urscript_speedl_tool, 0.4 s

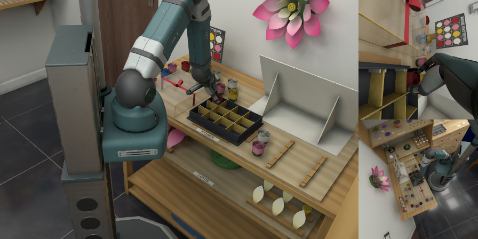R 205 796 1254, 52 85 1, -2 -1 100, 23, tips 15 20 124, 15 73 125, 6 43 69. Base. Camera 859, 3 59 80, 100 -5 0

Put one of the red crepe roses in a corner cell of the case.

speedl(in_tool([0.000, 0.000, 0.000, 0.00, 0.00, 0.00]), a=5)
rq_move(201)
set_thumb([0.001, -0.006, 0.001])
set_index([-0.001, 0.008, 0.001])
set_middle([0.000, 0.000, 0.000])
set_base([0.000, 0.000, 0.000])
